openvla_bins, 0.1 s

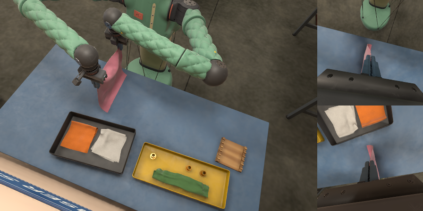R -293 -96 942, -9 45 89, -94 -34 7, 2. L -205 -310 1058, -4 32 95, 94 35 -7, 2. Base. Camera 1089, 9 -44 -89

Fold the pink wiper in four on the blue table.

123 128 133 128 128 128 0 122 128 133 128 128 128 0 128 128 128
